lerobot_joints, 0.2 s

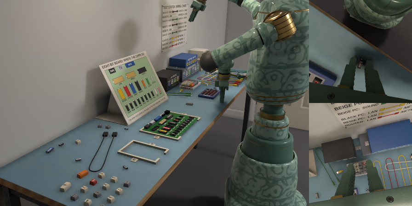R joints 138 66 -109 110 -125 108 -158, 487 -371 416, 40 -12 -91, -27 -96 1, 22. L joints 68 4 -107 106 86 -97 -36, 264 -41 17, 0 -1 -100, -10 99 -1, 18. Torso joints 344. Base. Camera 275 1586 574, 21 -92 -34, -97 -22 0
{"right_j1.pos": 137.5, "right_j2.pos": 66.4, "right_j3.pos": -109.3, "right_j4.pos": 110.3, "right_j5.pos": -124.9, "right_j6.pos": 108.2, "right_j7.pos": -158.1, "right_grip.pos": 20, "left_j1.pos": 67.7, "left_j2.pos": 4.1, "left_j3.pos": -107.4, "left_j4.pos": 105.7, "left_j5.pos": 85.6, "left_j6.pos": -96.8, "left_j7.pos": -35.8, "left_grip.pos": 16, "t1.pos": 344.4, "forward.pos": 0.0, "left.pos": 0.0, "turn_left.pos": 0.0}

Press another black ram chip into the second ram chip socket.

{"right_j1.pos": 137.5, "right_j2.pos": 66.5, "right_j3.pos": -109.3, "right_j4.pos": 110.4, "right_j5.pos": -124.9, "right_j6.pos": 108.3, "right_j7.pos": -158.1, "right_grip.pos": 19, "left_j1.pos": 67.7, "left_j2.pos": 4.1, "left_j3.pos": -107.4, "left_j4.pos": 105.7, "left_j5.pos": 85.6, "left_j6.pos": -96.8, "left_j7.pos": -35.8, "left_grip.pos": 16, "t1.pos": 344.4, "forward.pos": 0.0, "left.pos": -0.1, "turn_left.pos": 0.0}
